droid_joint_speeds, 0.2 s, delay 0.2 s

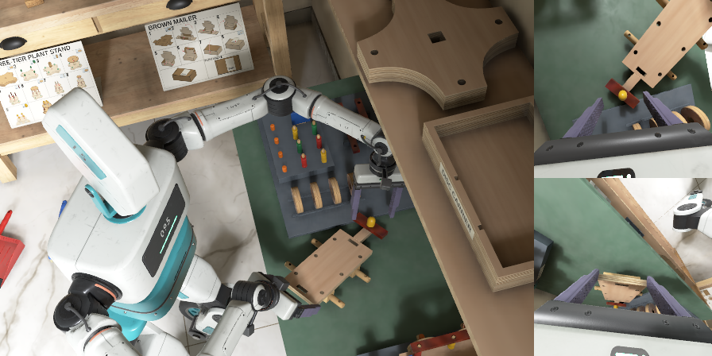R joints 100 29 -109 116 -103 45 -152, 425 31 86, 22 47 -86, -91 42 0, 110. L joints 90 44 -95 62 -74 87 -50, 556 317 74, -9 -21 -97, -91 -38 16, 92. Torso joints 285. Base. Camera 735 -601 1587, -27 52 -81, 95 30 -12

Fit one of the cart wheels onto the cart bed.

[0.00, 0.00, 0.00, 0.00, 0.00, 0.00, 0.00, 0.22, 0.08, 0.19, -0.03, 0.29, -0.07, -0.07, 0.79, 0.28, 0.000, 0.000, 0.000, 0.00]
